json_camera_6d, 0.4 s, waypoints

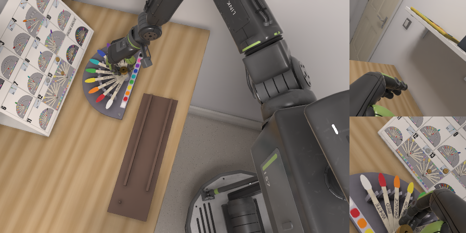R -167 -153 1113, 2 38 92, -99 10 -2, 19, tips 15 30 124, 24 64 125, 6 64 125, -10 42 56, -22 42 51. L -161 328 542, -80 -32 51, 50 -81 29, 96, tips 15 12 123, 21 -106 124, 4 -106 125, -13 -107 122, -28 -104 102. Base. Camera 1035, -1 -37 -93
{"right": {"position": [-0.167, -0.153, 1.113], "rotation": [0.099, 0.920, -0.380, -0.995, 0.101, -0.015], "gripper": 0.019, "thumb": [0.015, 0.030, 0.124], "index": [0.024, 0.064, 0.125], "middle": [0.006, 0.064, 0.125], "ring": [-0.010, 0.042, 0.056], "little": [-0.022, 0.042, 0.051]}, "left": {"position": [-0.161, 0.328, 0.542], "rotation": [-0.327, -0.486, -0.810, 0.504, -0.815, 0.286], "gripper": 0.096, "thumb": [0.015, 0.012, 0.123], "index": [0.021, -0.106, 0.124], "middle": [0.004, -0.106, 0.125], "ring": [-0.013, -0.107, 0.122], "little": [-0.028, -0.104, 0.102]}, "base": [0.000, 0.000, 0.000]}

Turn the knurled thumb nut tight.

{"right": {"position": [-0.168, -0.153, 1.112], "rotation": [-0.367, 0.865, -0.342, -0.930, -0.333, 0.154], "gripper": 0.005, "thumb": [0.015, 0.033, 0.123], "index": [0.023, 0.061, 0.125], "middle": [0.006, 0.062, 0.124], "ring": [-0.010, 0.043, 0.056], "little": [-0.021, 0.042, 0.051]}, "left": {"position": [-0.161, 0.329, 0.542], "rotation": [-0.326, -0.486, -0.811, 0.505, -0.814, 0.285], "gripper": 0.096, "thumb": [0.015, 0.012, 0.123], "index": [0.021, -0.106, 0.124], "middle": [0.004, -0.106, 0.125], "ring": [-0.013, -0.107, 0.122], "little": [-0.028, -0.104, 0.102]}, "base": [0.000, 0.000, 0.000]}
